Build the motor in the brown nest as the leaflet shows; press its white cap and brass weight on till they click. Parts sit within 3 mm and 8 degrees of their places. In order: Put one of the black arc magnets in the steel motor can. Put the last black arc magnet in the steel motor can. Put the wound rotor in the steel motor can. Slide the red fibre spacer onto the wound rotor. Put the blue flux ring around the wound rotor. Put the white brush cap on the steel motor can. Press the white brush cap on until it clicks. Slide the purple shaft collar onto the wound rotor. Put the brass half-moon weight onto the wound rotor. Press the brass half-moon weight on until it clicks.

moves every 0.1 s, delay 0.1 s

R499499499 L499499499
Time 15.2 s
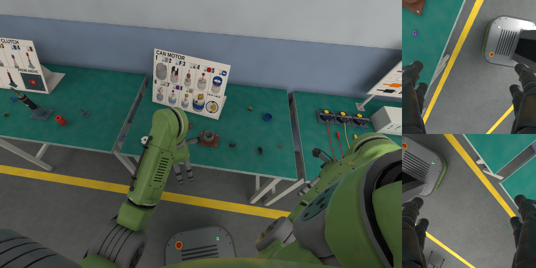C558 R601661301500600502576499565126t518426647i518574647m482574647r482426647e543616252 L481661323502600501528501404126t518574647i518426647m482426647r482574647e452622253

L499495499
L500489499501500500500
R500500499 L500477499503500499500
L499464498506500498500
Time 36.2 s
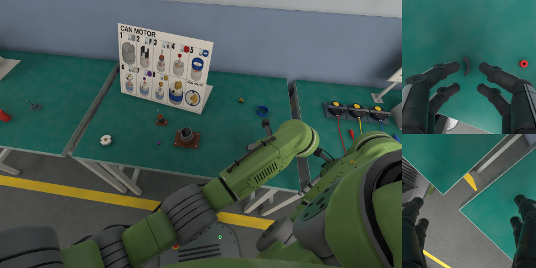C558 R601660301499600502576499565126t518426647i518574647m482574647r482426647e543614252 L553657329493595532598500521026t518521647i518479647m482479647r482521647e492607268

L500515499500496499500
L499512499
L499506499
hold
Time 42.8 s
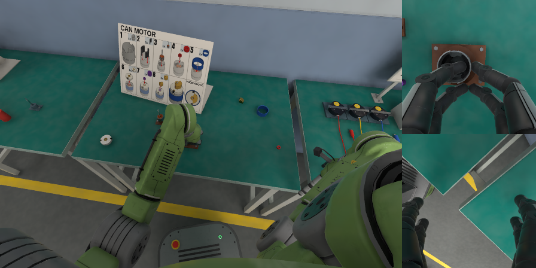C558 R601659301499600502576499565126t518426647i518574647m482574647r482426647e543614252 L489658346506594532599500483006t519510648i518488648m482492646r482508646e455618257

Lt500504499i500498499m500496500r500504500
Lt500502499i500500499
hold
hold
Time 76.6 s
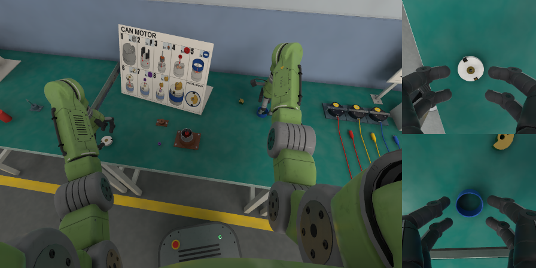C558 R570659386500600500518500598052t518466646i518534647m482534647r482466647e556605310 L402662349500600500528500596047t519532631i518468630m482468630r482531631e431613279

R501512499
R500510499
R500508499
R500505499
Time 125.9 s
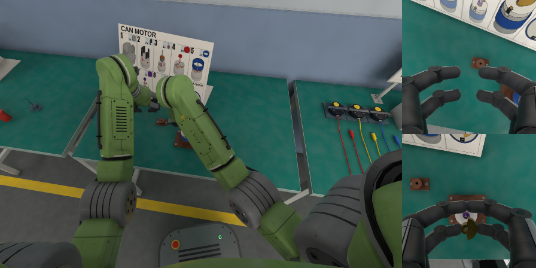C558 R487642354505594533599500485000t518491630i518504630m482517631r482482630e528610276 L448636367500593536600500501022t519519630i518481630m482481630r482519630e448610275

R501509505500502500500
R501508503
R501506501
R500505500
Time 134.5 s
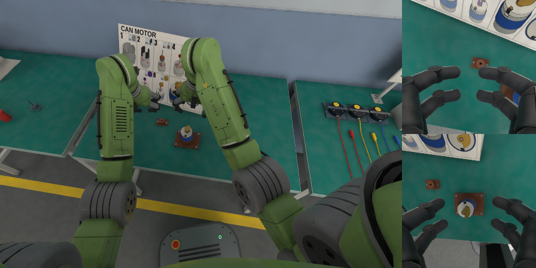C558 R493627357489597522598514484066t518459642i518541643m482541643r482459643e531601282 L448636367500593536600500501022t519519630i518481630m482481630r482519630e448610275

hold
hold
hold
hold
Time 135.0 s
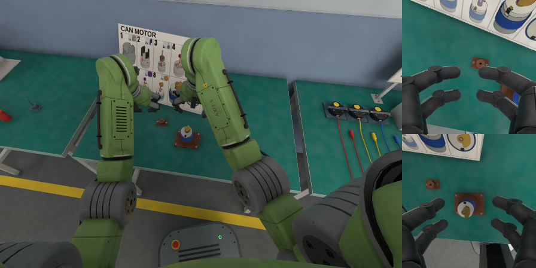C558 R493627357489597522598514484066t518459643i518541643m482541643r482459643e531601282 L448636367500593536600500501022t519519630i518481630m482481630r482519630e448610275

done
